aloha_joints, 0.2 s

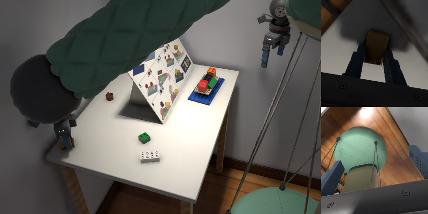R joints -30 15 -10 133 8 -101 18, 320 -224 852, 0 0 -100, -1 -100 0, 110. L joints 41 56 -80 78 67 -55 85, 675 524 719, 0 0 -100, 85 -52 0, 31. Torso joints 927. Base. Camera -154 839 1548, 56 -52 -65, -71 -70 -5
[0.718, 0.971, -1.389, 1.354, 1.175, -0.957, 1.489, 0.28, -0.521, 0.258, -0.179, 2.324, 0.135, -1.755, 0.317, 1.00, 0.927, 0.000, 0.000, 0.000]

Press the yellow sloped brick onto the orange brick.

[0.719, 0.970, -1.389, 1.351, 1.181, -0.959, 1.484, 0.00, -0.520, 0.258, -0.179, 2.324, 0.136, -1.756, 0.317, 1.00, 0.927, 0.000, 0.000, 0.000]
